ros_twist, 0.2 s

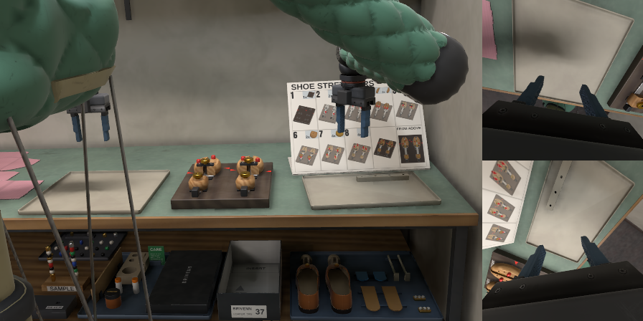R 839 -372 172, 0 0 -100, -49 -87 0, 70. L 626 325 173, 0 0 -100, 30 -95 0, 70. Base. Camera -509 -623 507, 88 38 -29, 38 -92 -5

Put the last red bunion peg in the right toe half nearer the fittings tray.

right_twist: {linear: {x: -0.005, y: -0.144, z: 0.000}, angular: {x: 0.00, y: 0.00, z: 0.00}}
right_gripper: {position: 0.070}
left_twist: {linear: {x: 0.000, y: -0.004, z: 0.001}, angular: {x: 0.00, y: 0.00, z: 0.00}}
left_gripper: {position: 0.070}
cmd_vel: {linear: {x: 0.000, y: 0.000}, angular: {z: 0.00}}
